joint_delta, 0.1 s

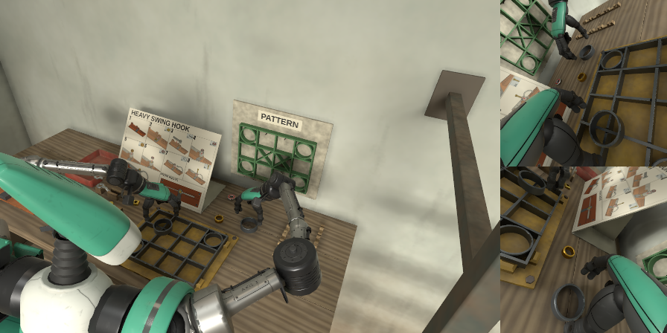R joints -43 126 57 80 137 -60 -55, 625 -252 51, 0 0 -100, 41 91 0, 80, tips 15 -1 124, 24 94 125, 6 94 125, -10 40 66, -21 39 60. L joints 141 44 -111 118 96 -46 20, 511 21 76, 5 2 -100, -58 81 -2, 79, tips 15 0 124, 24 -93 126, 7 -94 125, -10 -40 66, -22 -39 60. Torso joints 101. Base. Camera -197 -429 851, 80 18 -57, 26 -96 6

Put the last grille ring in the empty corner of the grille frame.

Rt500500500i500500500m500501500r500500499l500500500 L499496505504509496507501t500500500i500500500m500499500r500500500l500500500 B500500500
